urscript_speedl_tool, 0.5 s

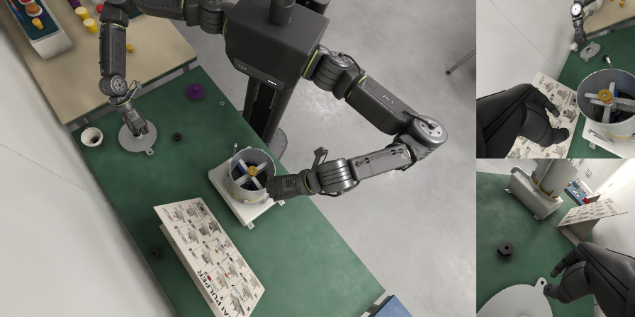R -297 964 484, -1 100 0, 60 0 -80, 6, tips 13 26 105, 13 53 105, 6 37 62, -8 34 55, -18 33 50. L 165 743 195, 0 100 0, 100 0 1, 12, tips 13 -22 105, 13 -57 105, 5 -37 62, -9 -34 55, -18 -32 50. Base. Camera 1844, 7 93 36, 100 -7 0

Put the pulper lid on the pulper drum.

speedl(in_tool([-0.060, -0.100, 0.085, 0.01, 0.02, 0.38]), a=5) # right
rq_move(148) # right
set_thumb([0.000, -0.022, 0.000]) # right
set_index([0.000, 0.020, 0.000]) # right
set_middle([0.000, 0.000, 0.000]) # right
set_ring([0.000, 0.000, 0.000]) # right
set_little([0.000, 0.000, 0.000]) # right
speedl(in_tool([0.000, 0.000, 0.000, 0.00, 0.00, 0.00]), a=5) # left
rq_move(220) # left
set_thumb([0.000, 0.000, 0.000]) # left
set_index([0.000, 0.000, 0.000]) # left
set_middle([0.000, 0.000, 0.000]) # left
set_ring([0.000, 0.000, 0.000]) # left
set_little([0.000, 0.000, 0.000]) # left
set_base([0.000, 0.000, 0.000])
